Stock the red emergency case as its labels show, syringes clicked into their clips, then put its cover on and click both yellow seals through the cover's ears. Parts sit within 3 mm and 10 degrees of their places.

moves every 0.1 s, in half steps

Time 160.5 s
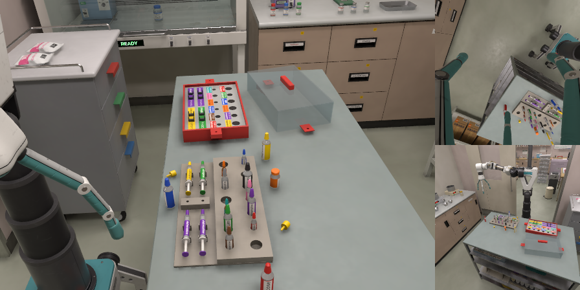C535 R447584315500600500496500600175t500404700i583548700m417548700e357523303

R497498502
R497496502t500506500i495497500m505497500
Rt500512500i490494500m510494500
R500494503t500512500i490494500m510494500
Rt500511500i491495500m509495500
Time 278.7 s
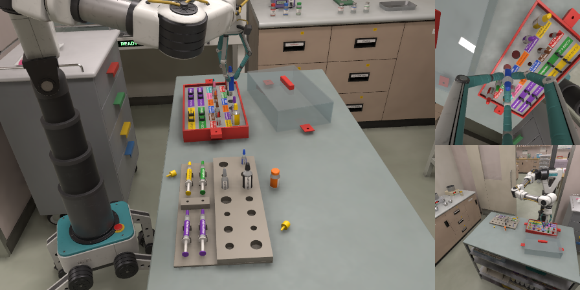C535 R508629530499600500401499488018t500485699i513508700m486508699e479561447

R498558501
R496530501
hold
hold
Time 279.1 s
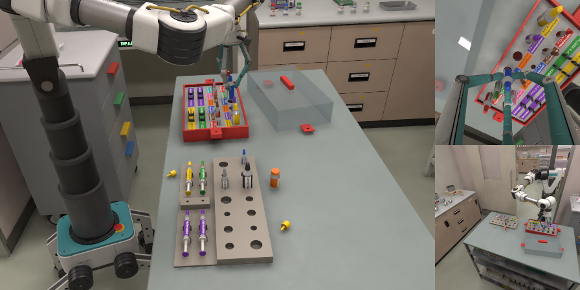C535 R508635531500600500401500488018t500485699i513508700m486508699e479565447

hold
hold
R500504500500500503500
R500510500
R500516500500500503500
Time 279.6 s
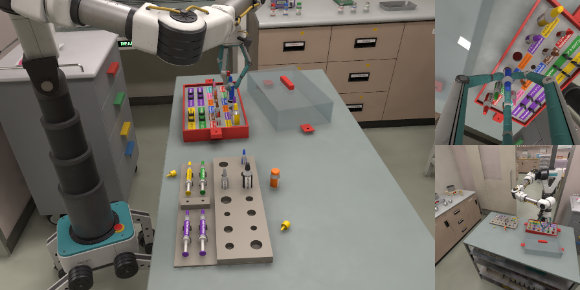C535 R508636530499600500401499488018t500485699i513508700m486508699e478565447

R498518501
R497522500
R496524501
R497518500
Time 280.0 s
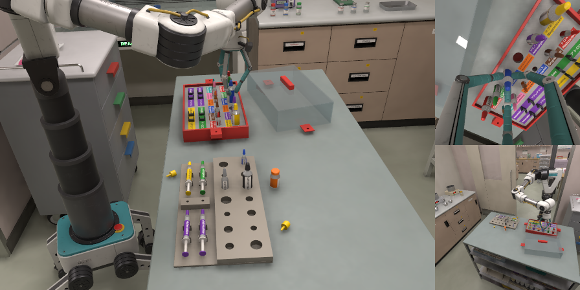C535 R508640530498600500401498488018t500485699i513508700m486508699e478567447

hold
Ri487494496m511494496
hold
hold
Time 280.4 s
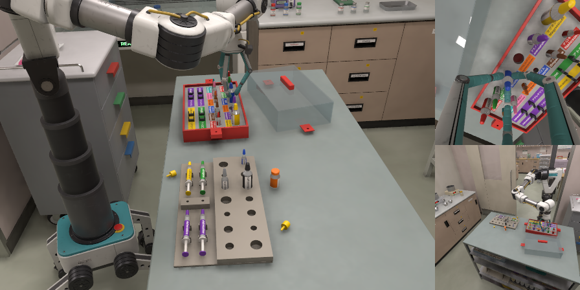C535 R508641530498600500401498488018t500485699i513508700m486508699e478567447

R497496502t500504499i494497498m506497498
Rt500499500i500499500m501500500
R497494502i501500500m499501500
R497490502t500498500i501501500m499501500
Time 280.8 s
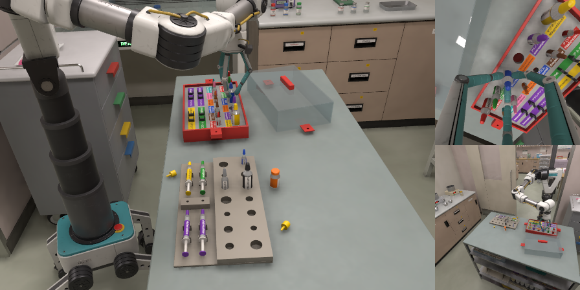C535 R508641530498600500401498488021t500484699i514508700m485509700e478567447

R498470501t500498500i502501500m498501500
R497446500t500497500i502501500m498501500
R495418484500504500500i503502500m498501500
R489406463500510500500t500498500i502501499
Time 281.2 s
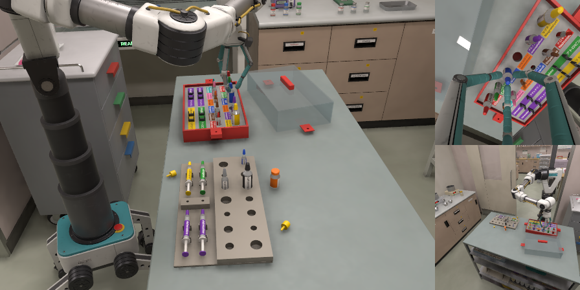C535 R508634530498600500401498488026t500481699i517510700m483510700e478564446

R483424427500520500500
R476456394498526501500
R470484374498532501500
R469496367498534501500
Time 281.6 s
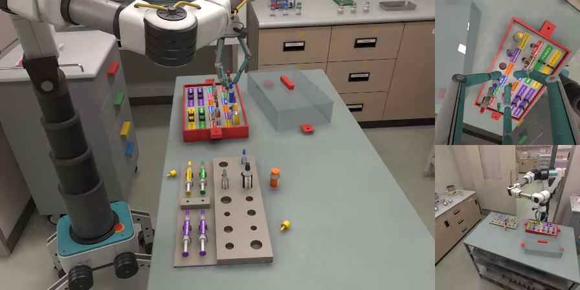C535 R505624514498600500400498502028t500480699i518510699m482510700e474560431

R468498368498534501500
R469498369500534500500
R469498369500534500500
R468498368497534500500
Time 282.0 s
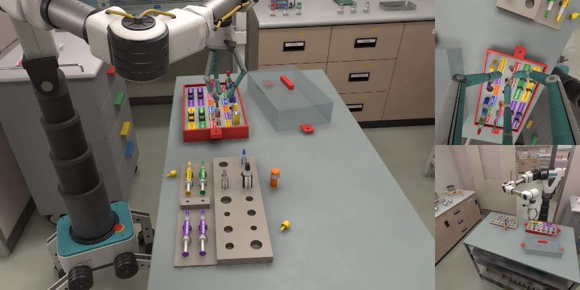C535 R500625491499600501403499523028t500480699i518510699m482510700e462557411

R468496368498534501500
R470496368498534501500
R470498368498534501500
R469498369498534501500
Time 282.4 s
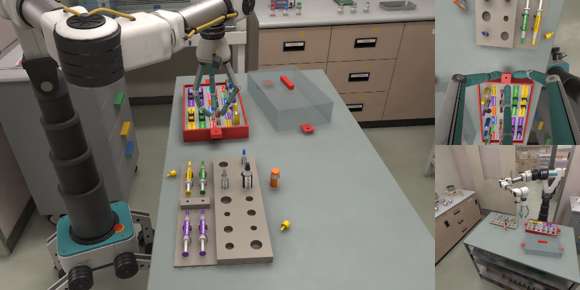C535 R495625468499600501409498542028t500480699i518510699m482510700e446551394

R469496369499534498500
R468496368499534498500
R469496367499532498500
R469496367498532501500
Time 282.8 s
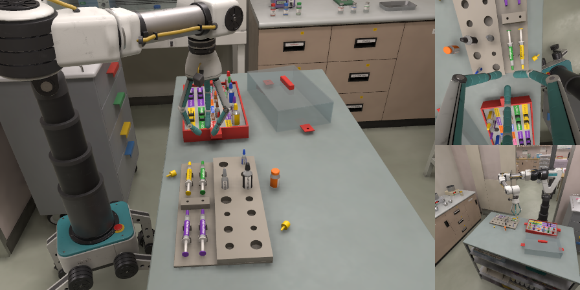C535 R490624445499600500419499559028t500480699i518510699m482510700e427541383

R470498368498534501500e400448464
R470498368500534500500
R469498369500534500500
R469500369499534498500
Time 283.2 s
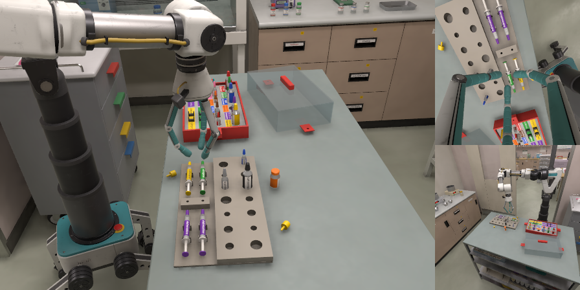C535 R485625422499600501433499574028t500480699i518510699m482510700e410532377

R469514377497532500500
R473534391499528498500
R481564424500520500500
R487586457
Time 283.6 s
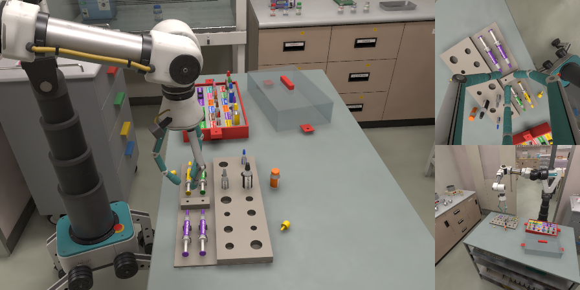C535 R481630402500600501447499585028t500480699i518510699m482510700e401526376

R495590484
R498576497
R497546502
R497520502
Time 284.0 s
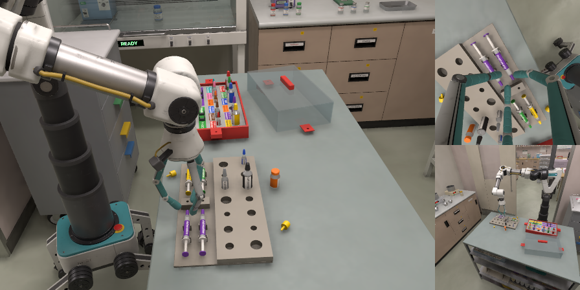C535 R480644400499600501448499585028t500480699i518510699m482510700e405529376

hold
hold
hold
R500512503499500498500
R500528503
